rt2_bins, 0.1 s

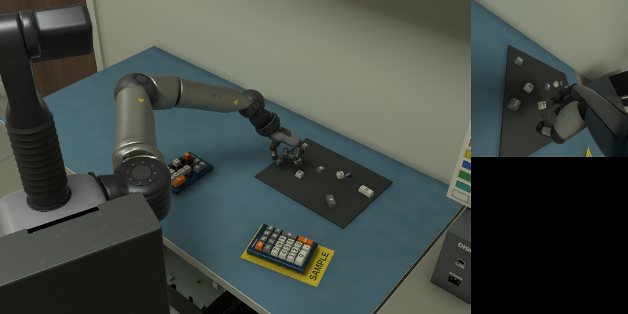R 272 -612 848, -7 3 -100, -46 -89 0, 5, tips 14 26 91, 15 52 92, 5 36 60, -9 34 54. Base. Camera -682 65 1787, 68 -38 -62, -48 -88 1

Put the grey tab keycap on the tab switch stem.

0 121 119 127 132 136 137 218 128 128 128 128 128 128 128 129 129 128 128 128 128 128 128
